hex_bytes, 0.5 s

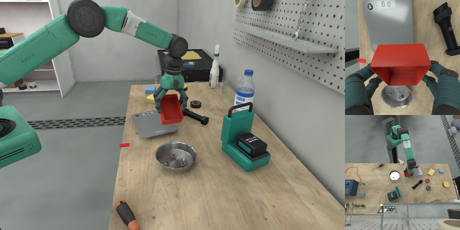R -8 405 790, -8 100 1, 94 7 32, 80, tips 18 -50 147, 18 46 146, -18 46 146, -18 -49 147. Camera 539, 0 49 87, 100 -1 0

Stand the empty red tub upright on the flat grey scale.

A5571392678D3A57B57C8800800800800800800800800800800800800
